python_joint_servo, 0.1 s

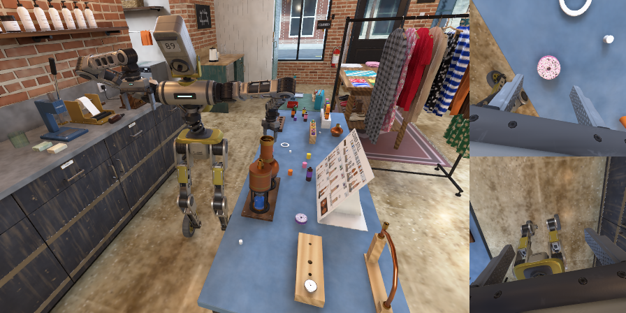R joints 133 41 -95 114 -50 99 -106, 315 -134 436, 0 0 -100, 0 -100 0, 110. L joints 120 67 98 129 104 56 -62, -91 443 97, 0 0 -100, 68 73 0, 74. Torso joints 452. Base. Camera 1224 426 751, -85 -14 -51, -14 99 -4
right.servo_j([2.328, 0.718, -1.650, 1.984, -0.878, 1.722, -1.843])
right.gripper.move(0.110)
left.servo_j([2.089, 1.170, 1.707, 2.248, 1.818, 0.969, -1.083])
left.gripper.move(0.074)
torso.move(0.452)
base.move(0.000, 0.000, 0.000)

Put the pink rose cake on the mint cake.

left.servo_j([2.092, 1.181, 1.716, 2.237, 1.825, 0.959, -1.086])
